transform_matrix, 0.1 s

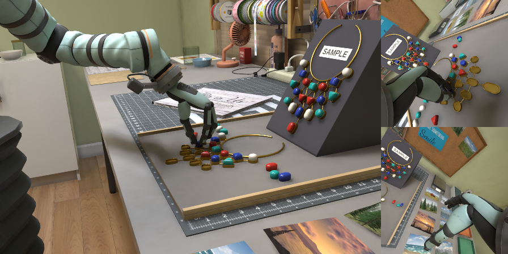R 464 56 325, 0 0 -100, 100 0 0, 81, tips 13 -10 103, 18 89 104, 3 90 105. L 412 324 33, 1 0 -100, -100 4 -1, 4, tips 13 -31 105, 18 -47 106, 4 -48 106. Camera 485 -395 286, -11 95 -30, 99 10 -7
right matrix: 0.000 1.000 -0.002 0.464 1.000 0.000 -0.002 0.056 -0.002 -0.002 -1.000 0.325; gripper: 0.081; thumb: 0.013 -0.010 0.103; index: 0.018 0.089 0.104; middle: 0.003 0.090 0.105
left matrix: -0.040 -0.999 0.008 0.412 -0.999 0.040 0.000 0.324 -0.001 -0.008 -1.000 0.033; gripper: 0.004; thumb: 0.013 -0.031 0.105; index: 0.018 -0.047 0.106; middle: 0.004 -0.048 0.106

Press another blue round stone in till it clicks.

right matrix: 0.000 1.000 -0.003 0.464 1.000 0.000 -0.002 0.056 -0.002 -0.003 -1.000 0.325
left gripper: 0.000; thumb: 0.013 -0.035 0.104; index: 0.018 -0.043 0.105; middle: 0.004 -0.047 0.105
